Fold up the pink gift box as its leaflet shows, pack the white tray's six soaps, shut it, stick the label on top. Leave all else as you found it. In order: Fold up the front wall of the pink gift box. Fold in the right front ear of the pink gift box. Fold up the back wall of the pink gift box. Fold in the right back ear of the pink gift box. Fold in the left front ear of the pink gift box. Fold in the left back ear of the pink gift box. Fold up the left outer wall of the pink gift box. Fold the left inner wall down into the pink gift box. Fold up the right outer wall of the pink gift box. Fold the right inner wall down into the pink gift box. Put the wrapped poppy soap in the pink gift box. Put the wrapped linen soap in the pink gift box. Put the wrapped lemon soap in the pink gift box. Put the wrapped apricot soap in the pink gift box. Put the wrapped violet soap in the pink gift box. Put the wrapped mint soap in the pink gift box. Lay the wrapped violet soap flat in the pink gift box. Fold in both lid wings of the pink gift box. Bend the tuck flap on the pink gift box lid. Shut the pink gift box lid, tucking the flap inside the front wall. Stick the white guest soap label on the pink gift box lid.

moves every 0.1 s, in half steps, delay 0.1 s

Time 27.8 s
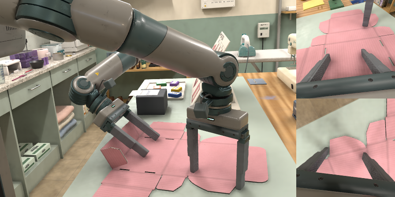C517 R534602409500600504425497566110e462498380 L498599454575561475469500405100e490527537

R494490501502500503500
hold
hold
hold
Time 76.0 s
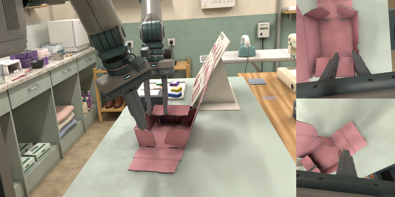C517 R492577438523595523417531454000e454452368 L503587489500598481401503515043e495479575

R525502530494548522540e526548524
R536504544491574536530e539578538
R541502553486586539527e549578562
R540510555484586535500e554562591
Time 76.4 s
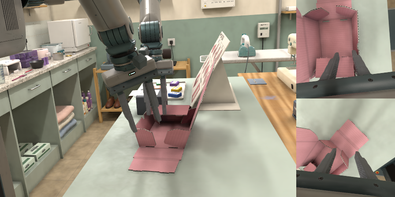C517 R496577442517597516406521474060e458458371 L502588489501598481401504516042e495480575

R540520560482578529500e556546618
R530530550486558520500
R517534529492532510500
R505532509
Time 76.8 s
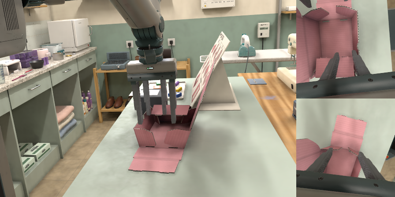C517 R503581452502600501402501519083e466467388 L502588489501598481401504516042e495480575

R500526500 L497508502
R499518498
R497512499499500498488
R496510500
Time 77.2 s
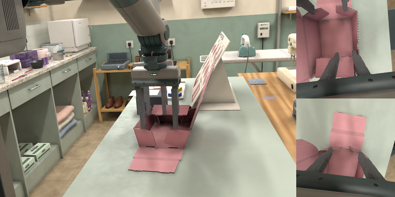C517 R503585453500600500403500525083e468471391 L502588489501598481401504516042e495480575

R495512499500500500477
R491514501 L500496512
R490514499501500502487 L505476525499496503495
R493516500 L515454545499486505500
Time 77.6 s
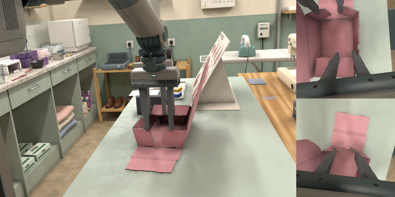C517 R503586453502600499403502525060e468471392 L502587489501598481401504516040e495480576

R495516499501500502494 L522436564494468510485
R495520499 L528434579491440520500
R496524498 L533442590487412529475e441484605
R497526499 L542458594483394538500e437498601
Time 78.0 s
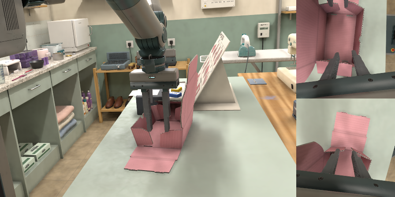C517 R503587453502600500403502525039e468472392 L506578499499598478400498499040e489475588

L548476597484386544493e438506591
L553502597485384549500
L556524590487386552494
L548556576490400550500
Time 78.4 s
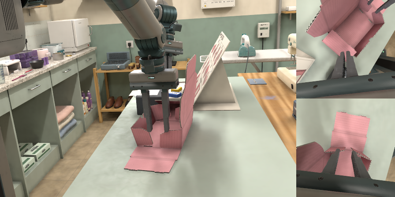C517 R503587453502600499403502525038e468472392 L513573516493594466425473440006e478476605

L539584558492420542500e494550506
R498524497 L526580536496448528500
L513550518499472514500
hold
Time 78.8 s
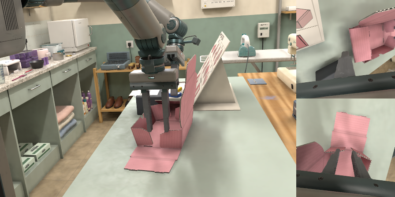C517 R503587453502600499403502525038e468472392 L521585527489589456474455415000e475484609

L500502500500498500500
hold
hold
R499524498501500502500 L502500496500500500514
